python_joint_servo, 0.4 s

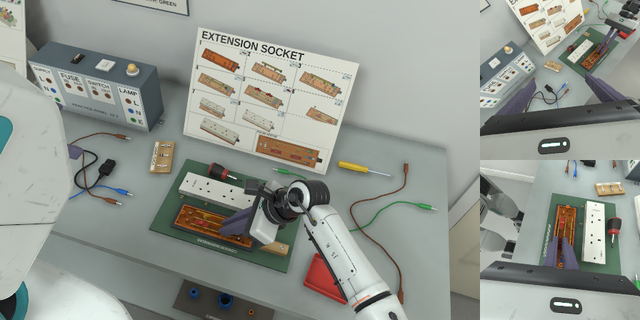R joints 66 55 -70 102 -74 69 -54, 447 -132 40, -4 60 -80, 100 6 0, 12. L joints 64 61 -21 132 -88 97 26, 413 204 266, 52 -39 -76, -61 -80 0, 128. Torso joints 337. Camera 51 -293 821, 59 21 -78, 36 -93 3
right.servo_j([1.145, 0.957, -1.222, 1.782, -1.298, 1.202, -0.939])
right.gripper.move(0.012)
left.servo_j([1.110, 1.060, -0.361, 2.313, -1.535, 1.690, 0.456])
left.gripper.move(0.128)
torso.move(0.337)

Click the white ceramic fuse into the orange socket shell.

right.servo_j([1.156, 0.959, -1.215, 1.787, -1.291, 1.213, -0.929])
right.gripper.move(0.027)
